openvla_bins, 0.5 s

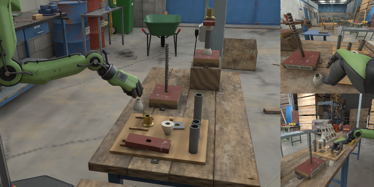R -25 1 1208, 23 60 77, 91 15 -39, 18, tips 15 24 124, 15 69 125, 6 44 74, -10 40 66. Base. Camera 530, -1 -93 -38

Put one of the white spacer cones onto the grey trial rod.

137 146 159 128 118 124 47 128 128 128 128 128 128 128 128 128 128 128 128 128 128 128
